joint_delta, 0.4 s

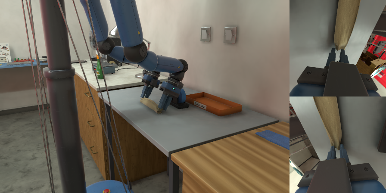R joints -18 8 69 9 -104 -71, 348 -93 32, -47 1 -88, 88 -1 -47, 17. L joints -14 7 71 6 -105 -77, 352 122 33, -46 1 -89, -89 2 46, 17. Torso joints 845. Base. Camera -231 -1085 426, 42 86 -28, 90 -44 -2

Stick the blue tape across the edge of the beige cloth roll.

R493398701463522510540 L487430664478499465525 B500500500
